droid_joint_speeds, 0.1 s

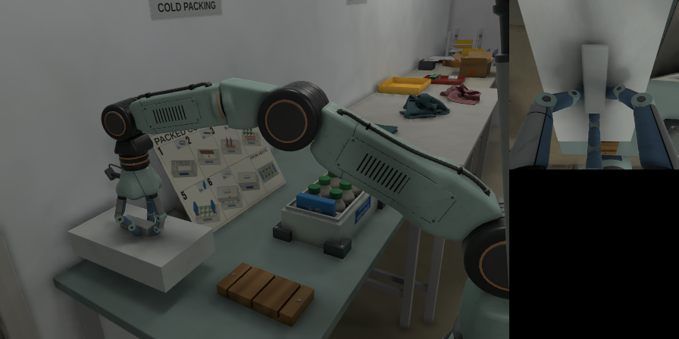R joints -13 44 45 -3 80 130, 625 141 124, 1 0 -100, -46 -89 0, 29, tips 0 -22 146, 20 12 145, -19 11 145. Torso joints 147. Base. Camera -34 622 566, 55 -75 -38, -82 -57 -6

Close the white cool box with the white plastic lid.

[0.11, -0.31, 0.00, 0.03, 0.30, -0.82, 0.90, 0.000, 0.000, 0.000, 0.000, 0.000, 0.000, 0.000, 0.000, 0.000, 0.000, 0.000, 0.000, 0.00]
